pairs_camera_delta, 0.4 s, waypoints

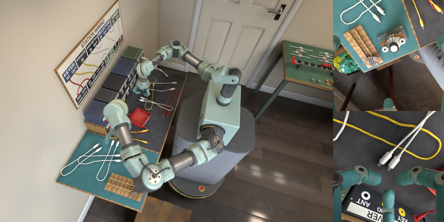R -174 -130 1416, -14 53 84, -22 81 -55, 24, tips 0 -20 132, 17 10 132, -17 10 133. L -207 132 960, -5 56 83, 23 -80 55, 142, tips 0 82 147, 71 -41 147, -71 -41 147. Base. Camera 1190, 5 -56 -83

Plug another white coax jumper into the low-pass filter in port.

R: position x=-32 y=+31 z=+54 rotation rx=+1.2 ry=-10.8 rz=-25.4 grip=-1 thumb thumb_x=+0 thumb_y=-1 thumb_z=+0 index index_x=+0 index_y=+0 index_z=+0 middle middle_x=+0 middle_y=+0 middle_z=+0 | L: position x=-1 y=+0 z=+0 rotation rx=+0.0 ry=+0.1 rz=+0.0 | base forward=+0 left=+0 turn_left=+0.0
